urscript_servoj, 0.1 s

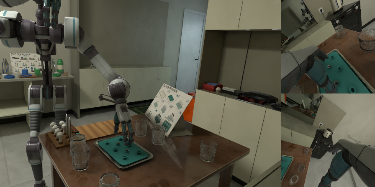R joints 107 13 -63 96 57 -109 70, 683 124 621, 0 0 -100, 100 0 0, 119, tips 21 -14 152, 30 130 154, 6 130 155. L joints 24 41 -11 101 25 -69 33, 678 437 88, 1 -2 -100, -96 -26 0, 117, tips 22 11 153, 33 -126 155, 9 -127 155. Torso joints 537. Base. Camera 1634 207 572, -92 31 -24, 30 95 7
servoj([1.8660, 0.2251, -1.1075, 1.6818, 0.9989, -1.8938, 1.2229]) # right
rq_move(0) # right
set_thumb([0.021, -0.014, 0.152]) # right
set_index([0.030, 0.130, 0.154]) # right
set_middle([0.006, 0.130, 0.155]) # right
servoj([0.4243, 0.7236, -0.1857, 1.7586, 0.4374, -1.2014, 0.5719]) # left
rq_move(5) # left
set_thumb([0.022, 0.011, 0.153]) # left
set_index([0.033, -0.126, 0.155]) # left
set_middle([0.009, -0.127, 0.155]) # left
set_torso([0.537])
set_base([0.000, 0.000, 0.0000])

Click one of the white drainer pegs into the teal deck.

servoj([0.4261, 0.7335, -0.1934, 1.8343, 0.4602, -1.2500, 0.5630]) # left
rq_move(42) # left
set_thumb([0.022, 0.001, 0.153]) # left
set_index([0.034, -0.116, 0.155]) # left
set_middle([0.009, -0.116, 0.155]) # left
